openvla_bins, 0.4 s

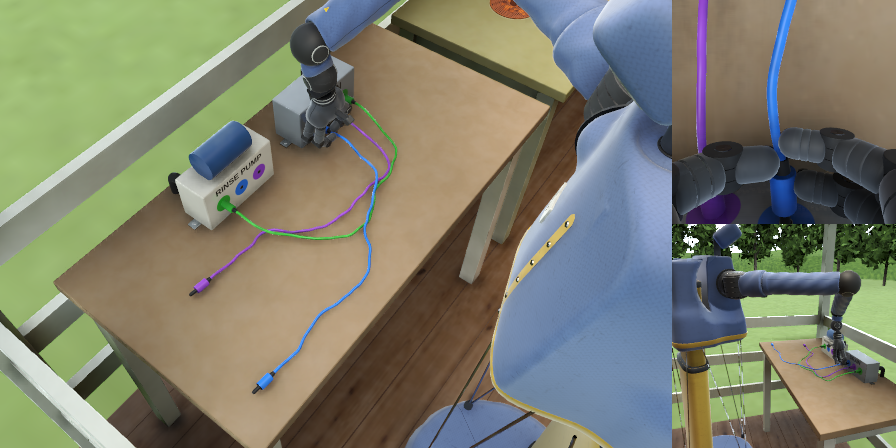R -15 -239 1689, 8 36 93, -68 70 -22, 4, tips 0 -15 160, 15 6 161, -15 17 160. Base. Camera 1274, 0 -59 -81

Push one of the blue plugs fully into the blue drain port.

124 126 130 128 128 128 0 128 130 126 128 127 127 128 126 127 128 128 128
